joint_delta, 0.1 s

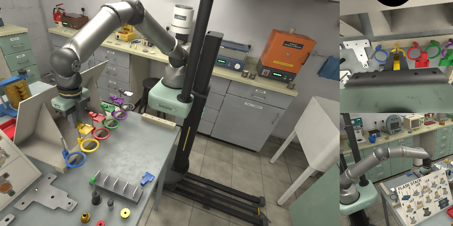R joints -55 49 34 71 -29 66 91, 225 611 149, 3 1 -100, 0 -100 -1, 13. Torso joints 569. Base. Camera -189 986 591, 18 -79 -58, -94 -32 14

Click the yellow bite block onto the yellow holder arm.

R500500500500500499500513 B500500500
